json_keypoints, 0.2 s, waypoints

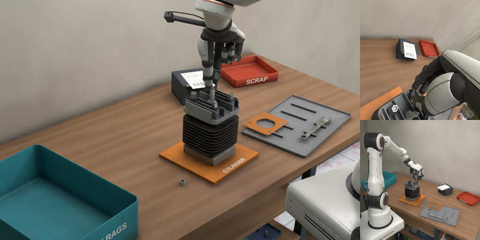R 548 166 219, 0 1 -100, 75 -66 0, 12, tips 22 50 176, 34 83 178, 9 83 177, -15 61 82, -31 59 74. Base. Camera -661 964 904, 75 -44 -49, -49 -87 2
{"arm": {"points": [547.2, 164.4, 339.2, 535.8, 176.0, 219.2, 559.7, 155.2, 219.1], "thumb": [21.9, 49.8, 176.5], "index": [33.6, 82.7, 178.2], "middle": [8.8, 82.9, 177.5], "ring": [-14.6, 60.8, 81.6], "little": [-31.4, 59.0, 74.4]}, "base": [0.0, 0.0, 0.000]}

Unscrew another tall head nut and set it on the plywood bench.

{"arm": {"points": [549.8, 165.8, 338.3, 542.6, 182.2, 218.4, 555.8, 151.4, 218.1], "thumb": [22.0, 49.3, 176.5], "index": [33.8, 84.0, 178.3], "middle": [8.8, 83.0, 177.5], "ring": [-14.1, 58.2, 89.6], "little": [-30.8, 56.4, 80.9]}}
